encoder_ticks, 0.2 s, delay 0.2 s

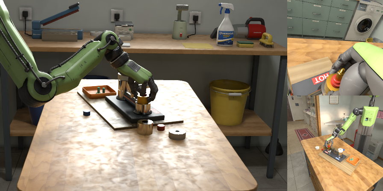R joints 14 28 105 -90 73, 545 -375 87, 29 12 -95, 40 -92 0, 29, tips 12 26 123, 24 68 125, 6 73 125, -10 42 56. Torso joints 780. Base. Camera -503 -1512 547, 65 70 -28, 74 -67 4
2208,2369,3245,1028,2881,29,12,26,123,24,68,125,6,73,125,-10,42,56,780,0,0,2048

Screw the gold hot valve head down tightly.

2237,2364,3220,992,2775,36,7,22,123,25,72,126,6,77,125,-10,41,56,780,0,0,2048
